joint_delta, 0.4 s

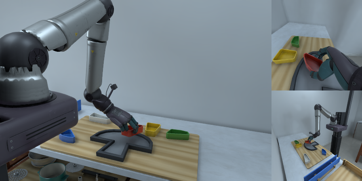R joints 1 64 12 109 81 -57 30, 505 -76 93, 48 -13 -87, -21 -98 4, 50, tips 15 12 124, 24 79 126, 6 76 125, -10 42 56, -22 41 51. Torso joints 854. Base. Camera -260 -448 501, 88 40 -25, 42 -91 3

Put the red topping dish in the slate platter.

R398521553487526444506485t501512499i499494500m500495499r500500500l501499501
